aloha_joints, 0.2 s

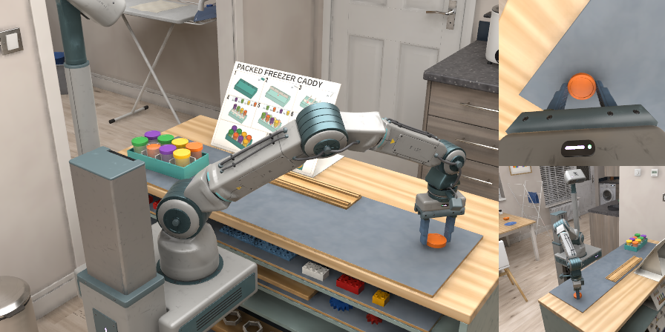R joints 66 51 35 75 -30 65 -77, 490 -444 30, -1 0 -100, -76 65 1, 53. Torso joints 490. Base. Camera -840 -948 910, 69 57 -44, 63 -78 -2
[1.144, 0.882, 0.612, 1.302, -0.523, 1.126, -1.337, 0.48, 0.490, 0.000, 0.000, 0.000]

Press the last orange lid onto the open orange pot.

[1.164, 0.797, 0.654, 1.430, -0.520, 1.101, -1.274, 0.36, 0.490, 0.000, 0.000, 0.000]
